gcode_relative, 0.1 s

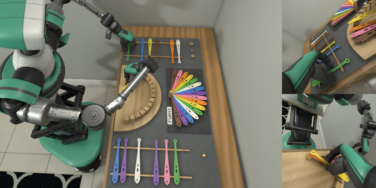R 474 50 885, -2 -4 -100, -79 61 0, 8, tips 14 33 125, 24 56 126, 6 56 126, -10 41 61, -21 40 55. L 437 323 847, 1 0 -100, -100 4 -1, 21, tips 15 -29 125, 24 -64 126, 7 -64 125, -10 -41 66, -21 -39 60. Base. Camera 557 -574 1768, -3 52 -85, 100 4 -1

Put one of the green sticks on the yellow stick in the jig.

T1 G91 G1 X0.3 Y0.1 Z-3.7 A0.0 B0.0 C0.0 S0.0
T2 G91 G1 X-0.4 Y0.0 Z-2.7 A0.0 B0.0 C0.0 S21.0
